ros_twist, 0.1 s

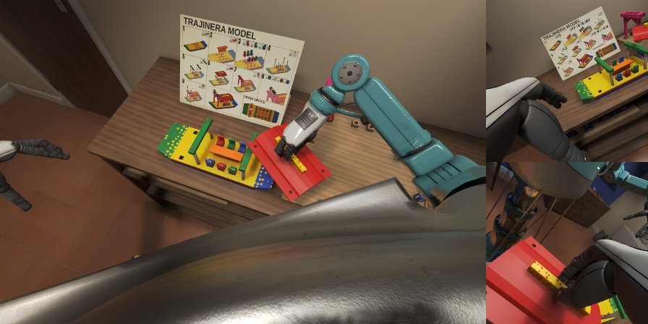R 315 -222 188, -1 3 -100, -26 97 3, 9, tips 15 36 125, 22 60 127, 4 60 127. L 375 326 263, -16 -25 -96, -84 54 0, 96, tips 15 12 123, 21 -106 124, 4 -106 125. Base. Head -17 63. Camera 87 -19 680, 43 -13 -89, -30 -96 0

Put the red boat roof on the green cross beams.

right_twist: {linear: {x: 0.118, y: 0.164, z: 0.025}, angular: {x: -0.01, y: 0.01, z: 0.74}}
right_gripper: {position: 0.000}
right_thumb: {thumb_x: 0.000, thumb_y: 0.000, thumb_z: 0.000}
right_index: {index_x: 0.000, index_y: 0.000, index_z: 0.000}
right_middle: {middle_x: 0.000, middle_y: 0.000, middle_z: 0.000}
left_twist: {linear: {x: 0.000, y: 0.000, z: 0.000}, angular: {x: 0.00, y: 0.00, z: 0.00}}
left_gripper: {position: 0.096}
left_thumb: {thumb_x: 0.000, thumb_y: 0.000, thumb_z: 0.000}
left_index: {index_x: 0.000, index_y: 0.000, index_z: 0.000}
left_middle: {middle_x: 0.000, middle_y: 0.000, middle_z: 0.000}
cmd_vel: {linear: {x: 0.000, y: 0.000}, angular: {z: 0.00}}
head: {pan: 0.00, tilt: 0.00}
